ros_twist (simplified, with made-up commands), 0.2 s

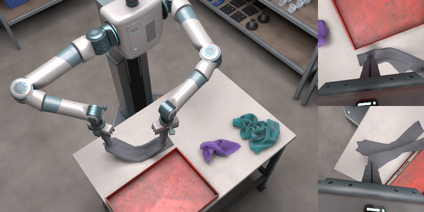R 368 -455 131, 8 5 -100, 89 44 9, 2. L 545 -225 132, -4 -15 -99, -20 -97 15, 3. Base. Camera 1274 -699 1690, -48 31 -82, 61 79 -6

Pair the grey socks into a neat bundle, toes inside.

right_twist: {linear: {x: -0.031, y: 0.021, z: -0.138}, angular: {x: -0.01, y: 0.01, z: -0.03}}
right_gripper: {position: 0.000}
left_twist: {linear: {x: -0.024, y: 0.035, z: -0.145}, angular: {x: -0.26, y: 0.05, z: 0.01}}
left_gripper: {position: 0.002}
cmd_vel: {linear: {x: 0.000, y: 0.000}, angular: {z: 0.00}}
